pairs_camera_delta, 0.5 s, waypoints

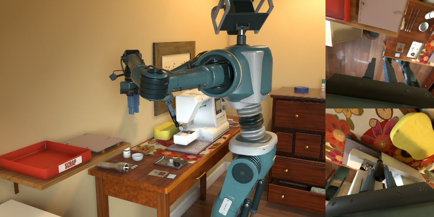R 56 30 1958, 38 90 20, -22 -12 97, 25. L -115 8 1324, 1 98 21, 51 -19 84, 23. Base. Camera 1382, -2 -98 -21

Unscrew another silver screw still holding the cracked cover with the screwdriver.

R: position x=+6 y=-2 z=+5 rotation rx=-1.3 ry=+0.5 rz=+2.9 grip=-25 | L: position x=+0 y=+0 z=+0
